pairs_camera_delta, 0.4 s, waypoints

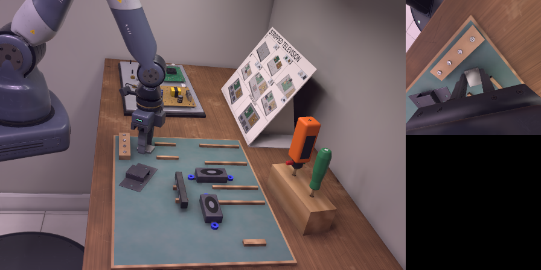R -159 30 1169, -14 86 49, 28 -44 86, 31. Base. Camera 635, 14 -86 -48

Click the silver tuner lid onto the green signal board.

position x=+0 y=+0 z=+0 rotation rx=+0.3 ry=+0.0 rz=+0.0 grip=-31
